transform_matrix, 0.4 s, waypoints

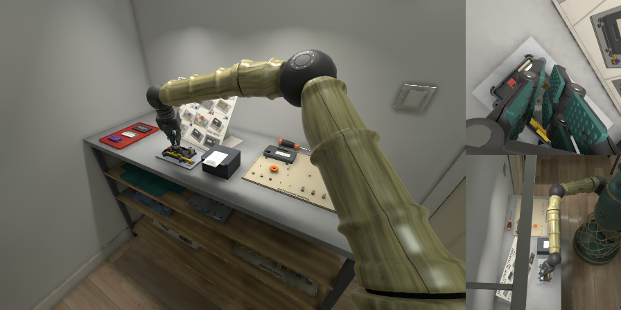R 924 101 74, 37 -6 -93, -16 -99 0, 10. Base. Camera 138 -16 490, 82 -14 -55, -17 -98 0
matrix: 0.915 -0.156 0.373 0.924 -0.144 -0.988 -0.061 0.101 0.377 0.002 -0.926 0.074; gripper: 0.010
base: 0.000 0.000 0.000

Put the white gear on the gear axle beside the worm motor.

matrix: 0.917 -0.156 0.368 0.923 -0.144 -0.988 -0.061 0.101 0.372 0.003 -0.928 0.067; gripper: 0.000
